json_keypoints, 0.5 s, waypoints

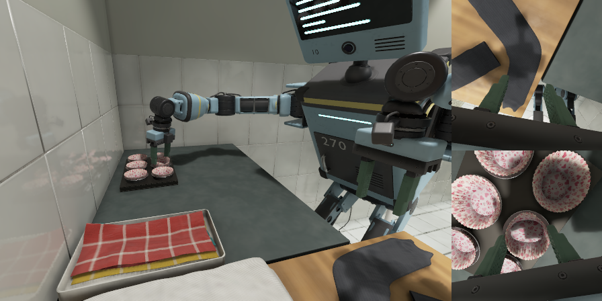R 641 -445 57, 7 -11 -99, -84 -55 0, 62. L 421 237 163, 0 0 -100, -10 -100 0, 55. Base. Camera 844 383 357, -50 -81 -30, -86 52 3
{"right": {"points": [633.2, -431.7, 176.5, 675.7, -422.2, 57.4, 607.2, -467.1, 57.5]}, "left": {"points": [420.1, 236.7, 282.6, 417.0, 199.8, 162.5, 424.3, 274.2, 162.7]}, "base": [0.0, 0.0, 0.000]}

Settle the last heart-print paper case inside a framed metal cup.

{"right": {"points": [634.1, -432.4, 173.9, 679.7, -421.0, 54.9, 605.2, -469.7, 55.0]}, "left": {"points": [420.3, 236.6, 282.5, 417.2, 199.7, 162.4, 424.5, 274.1, 162.7]}, "base": [0.1, 0.0, 0.000]}
